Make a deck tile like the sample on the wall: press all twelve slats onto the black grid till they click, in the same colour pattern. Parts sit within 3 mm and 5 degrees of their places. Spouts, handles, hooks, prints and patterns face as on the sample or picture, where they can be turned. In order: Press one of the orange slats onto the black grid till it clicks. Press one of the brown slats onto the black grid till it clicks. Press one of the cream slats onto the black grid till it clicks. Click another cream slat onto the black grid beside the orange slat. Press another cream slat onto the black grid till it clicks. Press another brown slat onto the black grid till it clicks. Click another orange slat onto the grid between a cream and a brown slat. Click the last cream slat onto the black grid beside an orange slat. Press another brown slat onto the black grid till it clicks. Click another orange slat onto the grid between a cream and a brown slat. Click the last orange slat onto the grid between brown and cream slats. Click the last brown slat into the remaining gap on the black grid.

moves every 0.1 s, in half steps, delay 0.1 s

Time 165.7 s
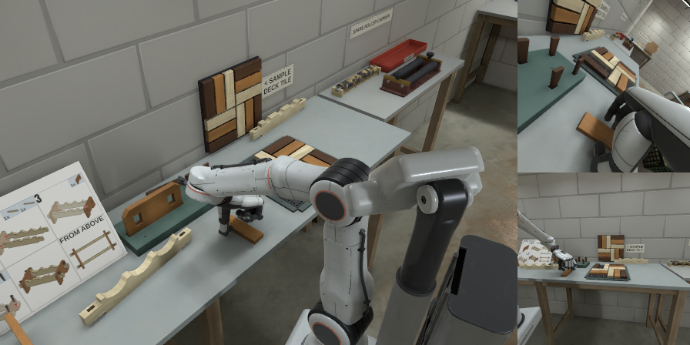C538 R485731482500600500564500577031t522530658i523603659m509562606r486557594l470555585e540624393

Rt502512498i502489498
Rt501509499i501494499
Rt499493501
Rt499497500i500496498m500500498r500500498l500500499
Rm500500496r500501497l500501497
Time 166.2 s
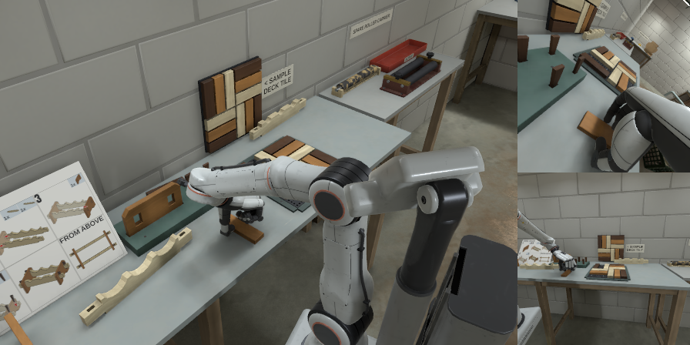C538 R485732482500600500564500577021t523536656i524594657m509561606r486557594l470555585e540624394

Rt501504498i501494499m500500496r500500496
Rt501505497i501493499m500500496r500500496l500501496
Rt501506497m500500496r499500496l500501497
Rt501508498i501493498m500500496l500501497
Ri501492497m500501496r500501497l501500497
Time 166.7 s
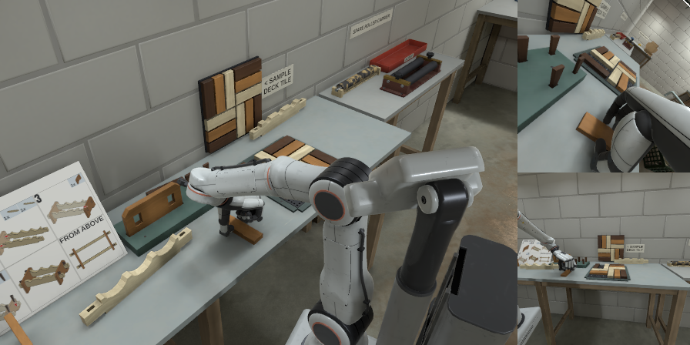C538 R485732482500600500564500577021t524534655i525591657m509562599r486557588l469557579e540624394

Rt500509498m500501497r500501497l501500498
Rt501510497i502491497m500501497l501500498
Ri502490496r500501498l500501498
R500498500t501511496m500500498r500502498
R502480509
R504458519t500513496i501489496m500500498r499501498l500500498
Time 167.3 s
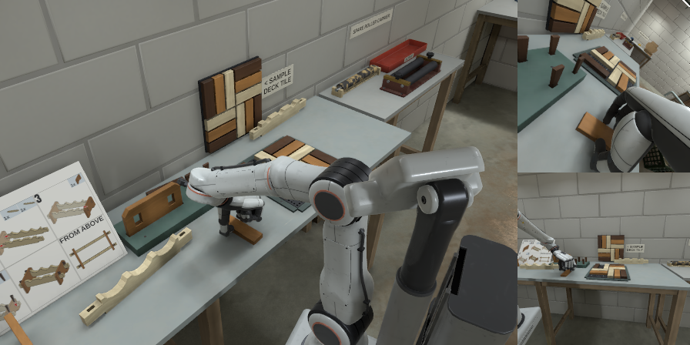C538 R485732482500600500564500577022t524534656i525591657m509563594r486559584l469558576e540624394

R510446541i501488495m500501497r499501497
R516444562500502500500
R520446580t501514495i503487494m500501498r500501498l500501499
R522446590502502500500
R524450593504504503500
